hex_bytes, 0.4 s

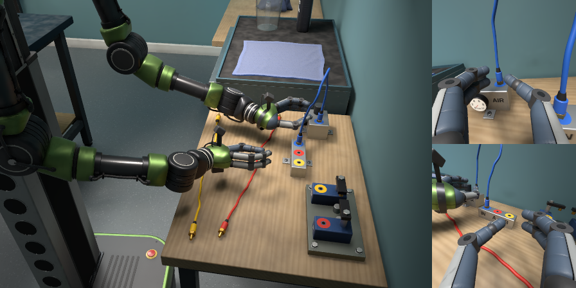R 111 612 769, 97 7 23, 24 -25 -94, 27, tips 0 -6 144, 12 38 147, -12 38 147. L 263 601 930, 100 -5 -2, 0 22 -97, 23, tips 0 8 145, 12 -33 147, -12 -31 147. Base. Camera 688, -1 61 80, 100 1 0

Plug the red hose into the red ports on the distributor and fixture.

7289406679516CF5BDCA08008008008008008008008008007AF7796D95B38C9AB3D11800800800800800800800800800800800800
